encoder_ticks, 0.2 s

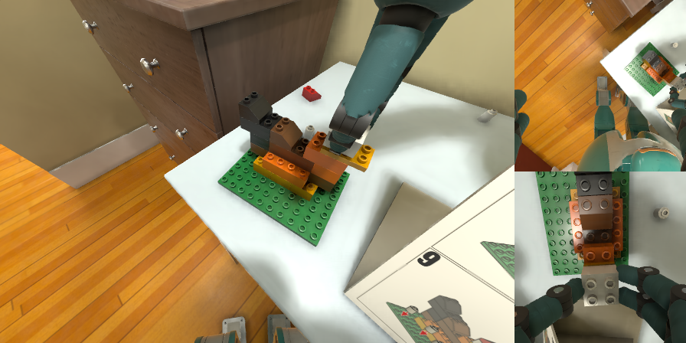R joints 94 54 -83 134 -97 80 -41, 307 -102 115, 1 -1 -100, 78 -63 2, 25, tips 0 -21 144, 12 21 146, -12 21 146. L joints 109 60 -49 114 -62 111 -4, 349 132 388, 0 0 -100, 0 -100 0, 126, tips 0 75 145, 12 -74 147, -12 -74 147. Torso joints 465. Base. Head -4 54. Camera 180 -5 224, 59 -4 -81, -7 -100 0
3117,2662,1103,3574,946,2962,1586,25,0,-21,144,12,21,146,-12,21,146,3284,2734,1490,3341,1348,3316,2005,126,0,75,145,12,-74,147,-12,-74,147,465,0,0,2048,2005,2663

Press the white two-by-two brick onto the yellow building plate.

3113,2660,1100,3572,939,2960,1586,11,0,7,131,12,-2,137,-12,-3,137,3284,2734,1489,3340,1348,3316,2004,126,0,75,145,12,-74,147,-12,-74,147,465,0,0,2048,2004,2663
